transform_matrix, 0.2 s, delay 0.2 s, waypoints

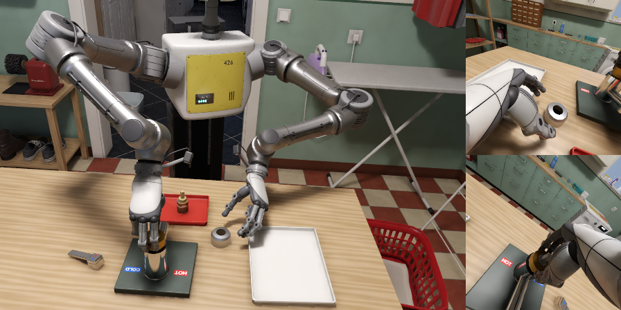R 667 -347 135, -1 1 -100, 91 -41 -1, 40, tips 14 23 134, 26 80 135, 6 80 135, -11 43 68. L 598 -111 56, 13 -69 -71, -98 -18 0, 79, tips 11 -4 134, 25 -98 136, 7 -99 135, -11 -44 72. Base. Camera 1333 -454 773, -78 35 -52, 37 93 6
right matrix: 0.411 0.912 -0.006 0.667 0.912 -0.411 0.010 -0.347 0.007 -0.010 -1.000 0.135; gripper: 0.040; thumb: 0.014 0.023 0.134; index: 0.026 0.080 0.135; middle: 0.006 0.080 0.135; ring: -0.011 0.043 0.068
left matrix: 0.129 -0.983 0.128 0.598 -0.696 -0.181 -0.694 -0.111 0.706 0.000 -0.708 0.056; gripper: 0.079; thumb: 0.011 -0.004 0.134; index: 0.025 -0.098 0.136; middle: 0.007 -0.099 0.135; ring: -0.011 -0.044 0.072
base: 0.000 0.000 0.000

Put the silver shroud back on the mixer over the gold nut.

right matrix: 0.976 0.216 0.000 0.669 0.216 -0.976 -0.002 -0.346 0.000 0.002 -1.000 0.136; gripper: 0.025; thumb: 0.016 0.047 0.128; index: 0.024 0.066 0.132; middle: 0.006 0.067 0.132; ring: -0.011 0.043 0.064
left matrix: 0.129 -0.983 0.128 0.598 -0.697 -0.181 -0.694 -0.111 0.706 0.000 -0.708 0.056; thumb: 0.011 -0.003 0.134; index: 0.025 -0.099 0.135; middle: 0.007 -0.098 0.136
